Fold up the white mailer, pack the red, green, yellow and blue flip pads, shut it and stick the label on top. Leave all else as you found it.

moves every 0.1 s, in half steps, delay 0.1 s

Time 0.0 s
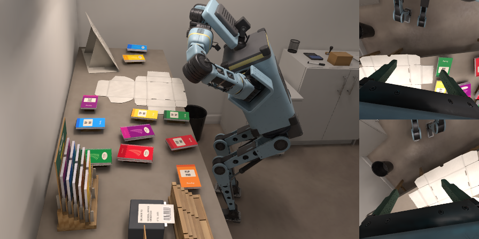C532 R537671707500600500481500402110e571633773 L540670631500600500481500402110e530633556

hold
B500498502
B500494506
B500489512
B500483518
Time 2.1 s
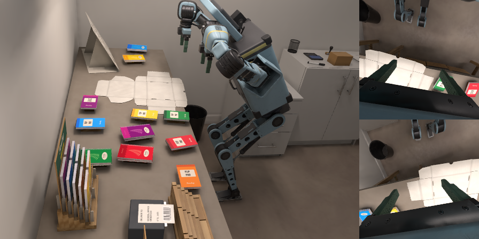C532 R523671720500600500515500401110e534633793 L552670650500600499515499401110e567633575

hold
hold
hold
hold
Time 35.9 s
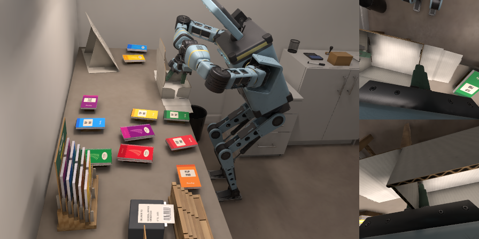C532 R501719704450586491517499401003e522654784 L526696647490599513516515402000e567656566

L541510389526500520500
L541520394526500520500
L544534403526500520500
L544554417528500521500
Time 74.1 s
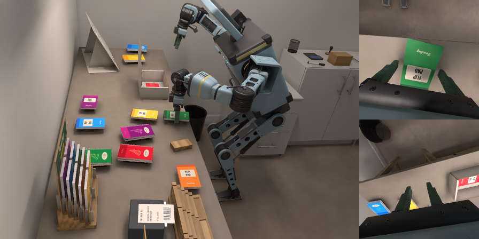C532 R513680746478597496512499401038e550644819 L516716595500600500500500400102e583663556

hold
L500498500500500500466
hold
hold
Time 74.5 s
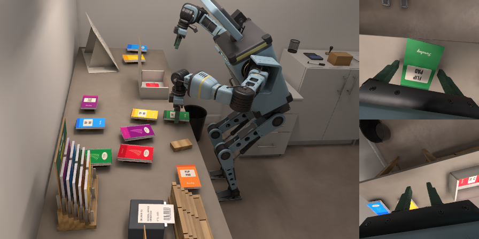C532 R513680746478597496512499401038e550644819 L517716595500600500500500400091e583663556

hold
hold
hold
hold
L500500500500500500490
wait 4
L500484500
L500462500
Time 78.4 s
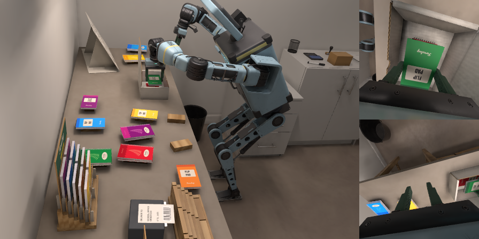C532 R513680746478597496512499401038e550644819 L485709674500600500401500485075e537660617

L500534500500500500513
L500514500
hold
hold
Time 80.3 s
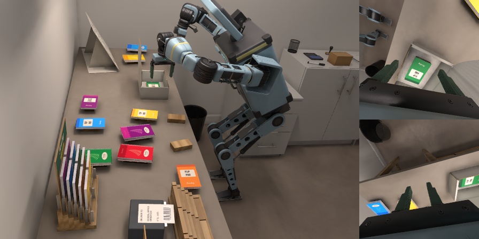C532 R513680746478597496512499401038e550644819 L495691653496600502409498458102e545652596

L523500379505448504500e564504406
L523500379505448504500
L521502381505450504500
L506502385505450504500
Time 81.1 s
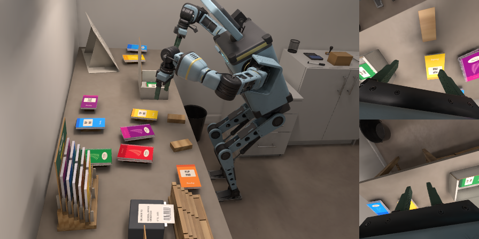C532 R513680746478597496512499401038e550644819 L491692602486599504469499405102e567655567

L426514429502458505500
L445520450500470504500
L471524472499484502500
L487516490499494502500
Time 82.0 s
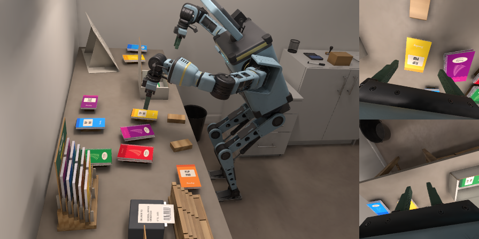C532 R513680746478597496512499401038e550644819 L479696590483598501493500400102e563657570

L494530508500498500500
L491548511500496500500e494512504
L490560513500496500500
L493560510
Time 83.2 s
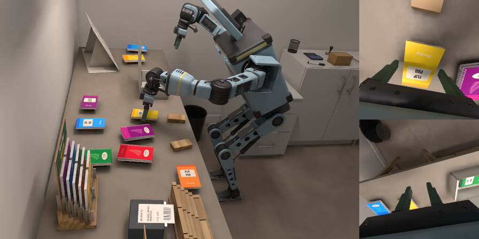C532 R513680746478597496512499401038e550644819 L477715593483598501495500400102e561665571

L499500502500500500500
hold
L500500500
hold
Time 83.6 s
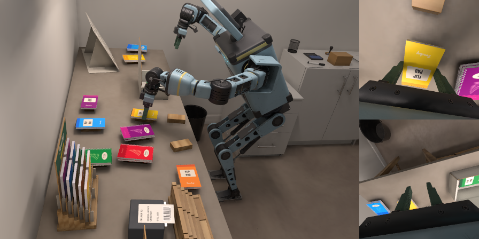C532 R513680746478597496512499401038e550644819 L477715593483598501496500400075e561665571

hold
L500500500500500500490
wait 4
L500484500
L500464500
L500434500
L503412503500502500500
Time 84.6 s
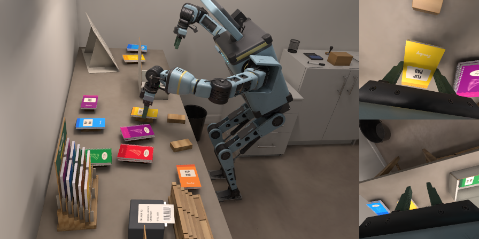C532 R513680746478597496512499401038e550644819 L477712593483598501496500400075e561663571

L521412518500512500500e509456495
L541430535500522500500
L570460554501536498500
L589484571501548498500
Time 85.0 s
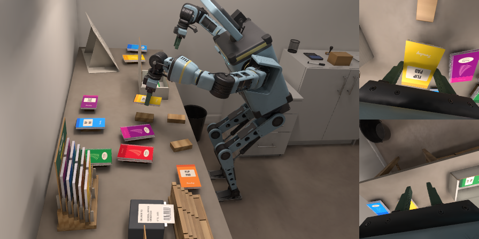C532 R513681746478597496512499401038e550644819 L481695597482598502487500401075e563656570

L588498584503554499500
L570500595503554499500e509498493
L533500610501554498500
L500500622501554498500
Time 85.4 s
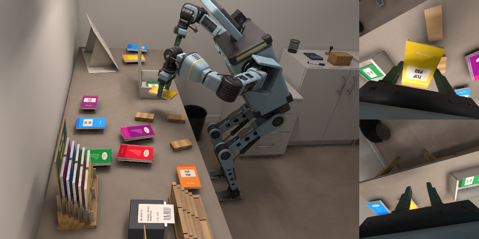C532 R513680746478597496512499401038e550644819 L499692614484598508452500412075e569656565

L482504627501556498500
L475502629500554500500e428496576
L473500630502554501500e431490586
L473498628502554501500e436492592
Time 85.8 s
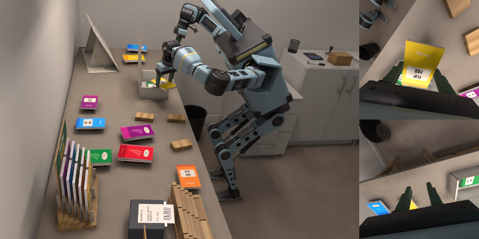C532 R513681746478597496512499401038e550644819 L497693640490599513421500439075e555655578

L475500624499552502500e443498597
L476502616499548502500e452498597
L481504590502538501500
L488504558502524501500
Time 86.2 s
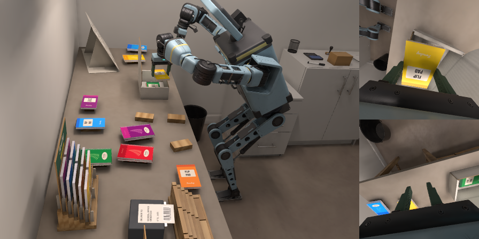C532 R513680746478597496512499401038e550644819 L492693670496599516403500477075e541654603

L495504526500512500500
L499500508
hold
hold
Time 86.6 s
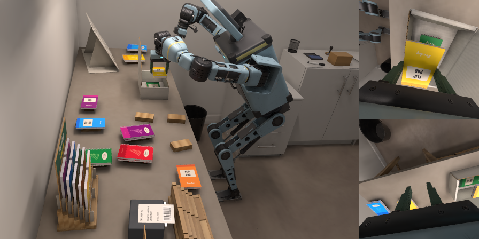C532 R513680746478597496512499401038e550644819 L491693675498599517401501485075e540655607

L488510497
L476524494
L472548494
L475568493499500502500
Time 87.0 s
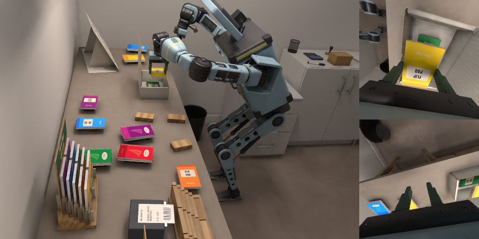C532 R513680746478597496512499401038e550644819 L488696675498599517401501485075e540656608

L485576496
L494570498e501532494
L500550500
L500530500500500500513
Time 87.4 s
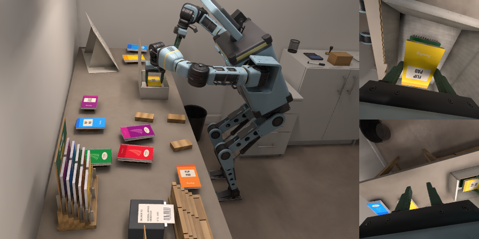C532 R513680746478597496512499401038e550644819 L485711674497599517401500485075e539664608

L500514500
hold
hold
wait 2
L500482500
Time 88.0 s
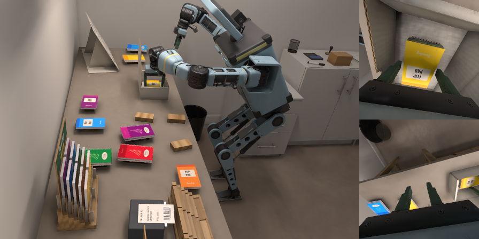C532 R513680746478597496512499401038e550644819 L485715674497599517401500485088e539666608

L503460499
L510432498
L518414493
L530416476502494501500e514452467
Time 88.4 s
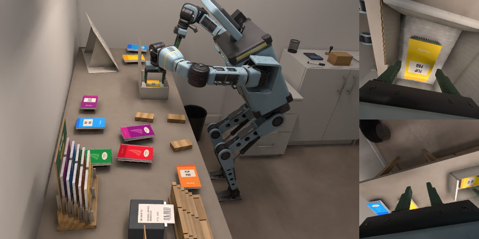C532 R513680746478597496512499401038e550644819 L485707674497599517401500485088e539662608

L542434453502484501514
L539460419502472501500
L532482394504460502500
L526496378503454503500
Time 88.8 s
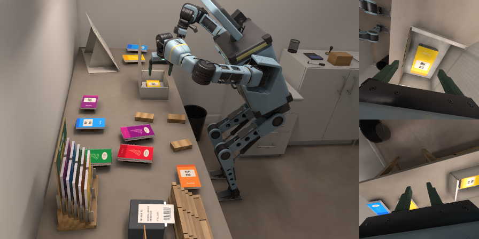C532 R513680746478597496512499401038e550644819 L493692664494598517403499474102e545655596

L526500374503452503500e569500399
L526500374503450503500
L524500373503450503500
L517502374504452502500
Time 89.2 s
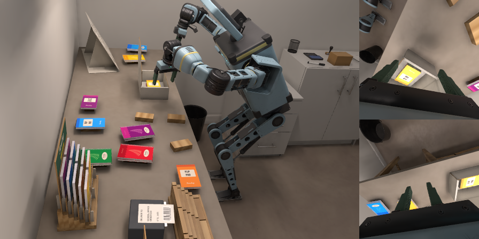C532 R513680746478597496512499401038e550644819 L498691637485598516419497441102e559656574

L503500382503452503500
L471500396501450503500e533500475
L434500411501450503500e500494500
L408500421503450503500e471494522
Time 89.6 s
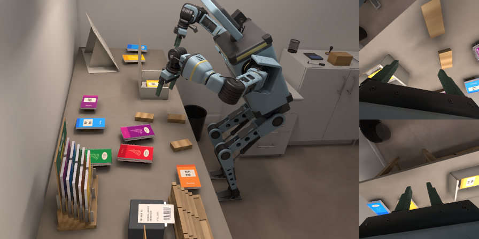C532 R513680746478597496512499401038e550644819 L496692609477597511450497413102e571657563

L394502426502450505500e452494536
L392500432500452504500e445494548
L395500435500454504500e438492558
L407504443500458504500
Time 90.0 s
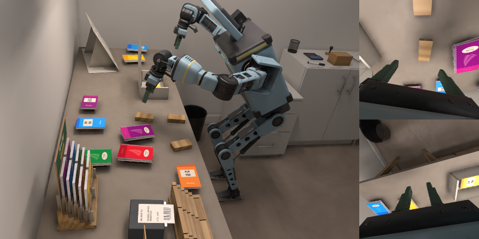C532 R513680746478597496512499401038e550644819 L476692596473596505480499402102e564656570

L419508450500464504500
L433514458500470504500
L453520473498480504500
L473522486497490503500
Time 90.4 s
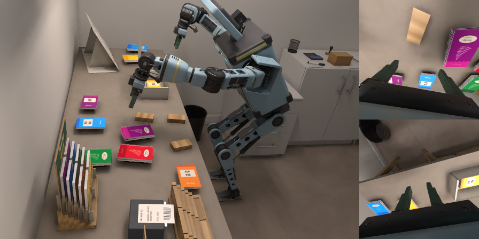C532 R513680746478597496512499401038e550644819 L459694584470595498508501400102e551656583

L486514496
L496506500
L499502502500500500500
L500500500
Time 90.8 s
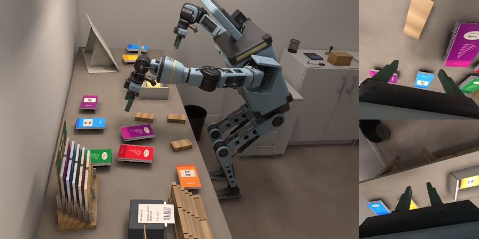C532 R513680746478597496512499401038e550644819 L455697583469595496513500401102e549657587

hold
B502501500
B510503500
B524507500
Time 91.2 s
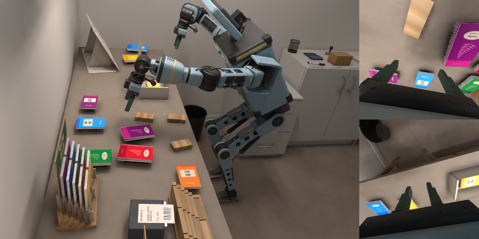C532 R512680746477597496512499401038e549644818 L455696582469595496513500401102e547657587

L494506498 B539511501
B549515501
B555516501
B555516501
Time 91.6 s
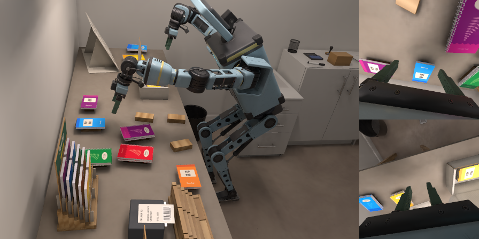C532 R496680738478597496512499401038e536644812 L439697574470595496513500401102e535657581

B549515501
B539512500
B526508500
B512503500
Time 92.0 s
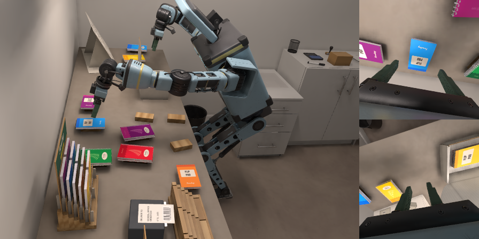C532 R477681728478598496512499401038e515644802 L420697565470595496513500401102e515657571

hold
hold
hold
hold
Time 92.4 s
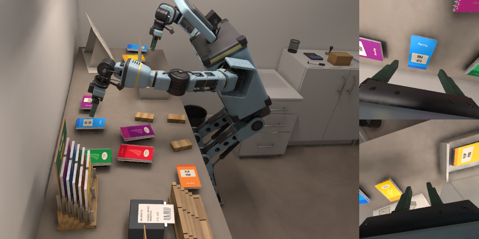C532 R476680729478597496512499401038e513644801 L419696565469595496513500401102e512657570

hold
hold
hold
L498514499
L494532499500498500500
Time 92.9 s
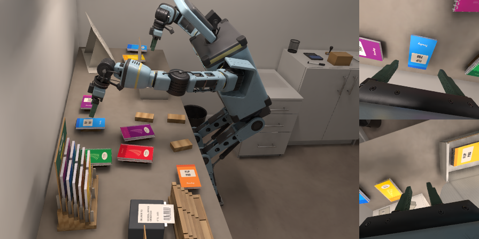C532 R476680728478597496512499401038e513644801 L419697565470595496513500401102e512657570

L489550500500496500500
L489558500
L494560499500498500500
L496550498
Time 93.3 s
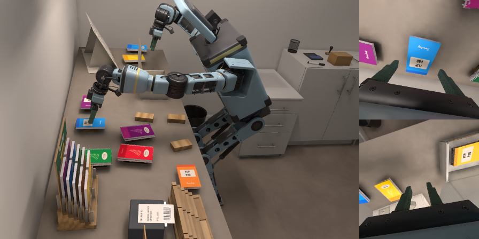C532 R476680728478597496512499401038e513644801 L417706564470595495515500401102e511662571

L498536499
L500524500
L500512500
hold
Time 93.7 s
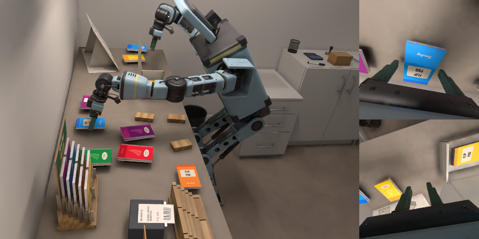C532 R476680728478597496512499401038e513644801 L417715564470595495516500401102e510666571

hold
L500500500500500500466
hold
hold
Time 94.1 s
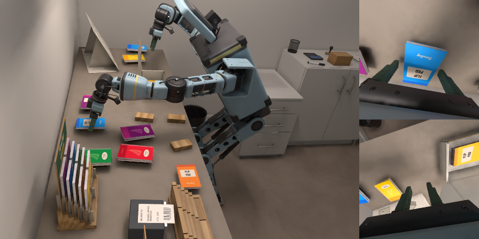C532 R476680728478597496512499401038e513644801 L417715564470595495516500401094e510667571

hold
hold
hold
hold
L500500500500500500490
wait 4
L500482500
